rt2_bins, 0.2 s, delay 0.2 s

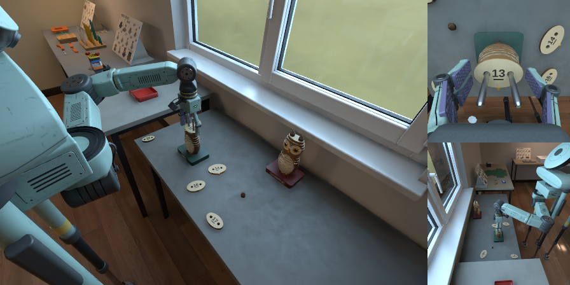R 649 116 158, 0 0 -100, -17 -98 0, 84. Base. Camera 186 -438 697, 55 51 -66, 68 -73 1

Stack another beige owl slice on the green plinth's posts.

0 128 128 160 128 128 128 56 128 128 128
